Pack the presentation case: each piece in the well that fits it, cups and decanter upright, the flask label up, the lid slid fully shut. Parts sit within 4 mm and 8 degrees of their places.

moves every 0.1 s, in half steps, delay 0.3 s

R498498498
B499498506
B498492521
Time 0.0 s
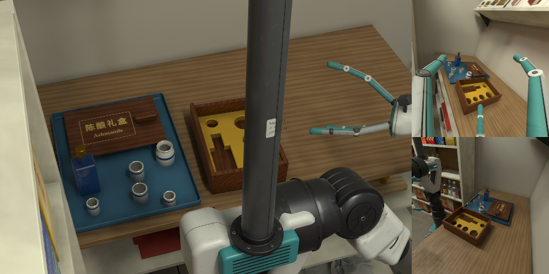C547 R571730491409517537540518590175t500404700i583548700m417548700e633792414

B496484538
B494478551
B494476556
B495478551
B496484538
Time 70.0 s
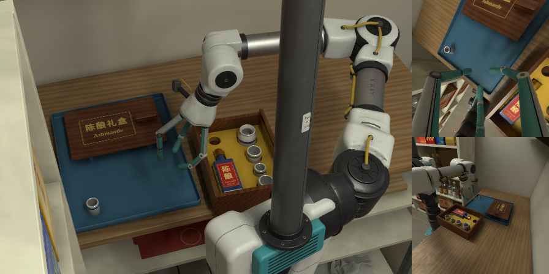C547 R479774493460591493587540529049t500469700i527515699m473515699e591707523

R373504445511502485500
R374504447511502485500
R382506450511502485500
R394508452511502487500e361480443
R425516464508502490500e403496457
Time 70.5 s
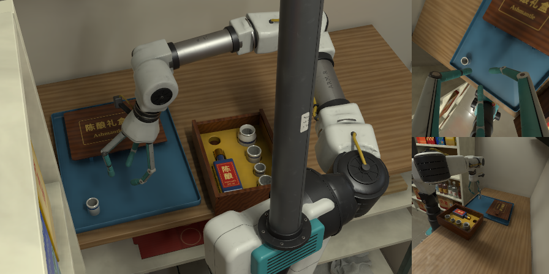C547 R450776482471596499591528530049t500469700i527515699m473515699e550699520

R458522480e449504476
R485524493503500499500
R494514498
hold
hold
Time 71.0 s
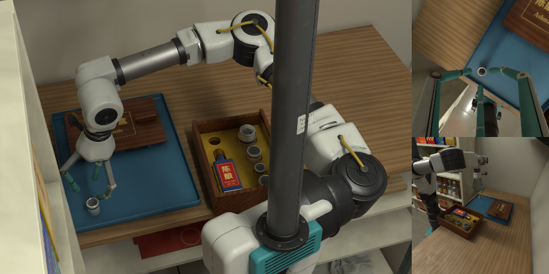C547 R435780476479598505593519531049t500469700i527515699m473515699e530698512

hold
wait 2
R499512497t500502500i499500500m501500500
R499524497t500506499i494496499m506496499
R499540497t500503500i498499500m502499500
R501546498t500503499i497498499m503498499
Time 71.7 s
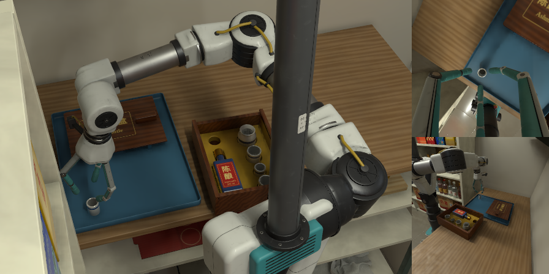C547 R435781476478597505593519531049t500470700i527515699m473515699e529699512

R501546496t500499501i501501501m499501501
R499542496t500499500
R499534497
R499528497
R499516497
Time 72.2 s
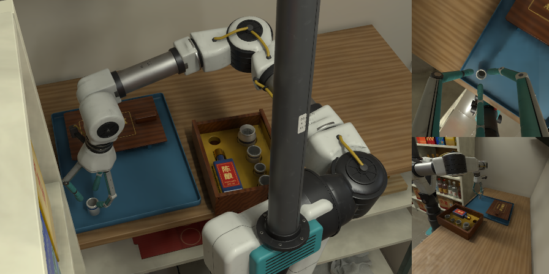C547 R435790476478598505593519531041t500474700i524514699m477514699e528704513

hold
hold
hold
R501500498t500505500i495497500m505497500
R501502498t500510500
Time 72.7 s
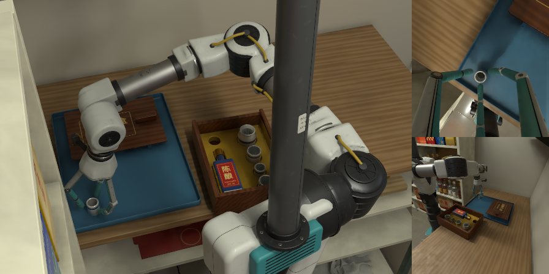C547 R435795475478598505593519531043t500473699i524514700m476514700e527706513

Rt500504501i495497500m505497500
Rt500504500i495497500m505497500
Rt500504499i495497499m505497499
R499496497t500509497i489494496m511494496
R499482497t500513495i482490493m517490493
R499464497t500513496i482490493m518490493
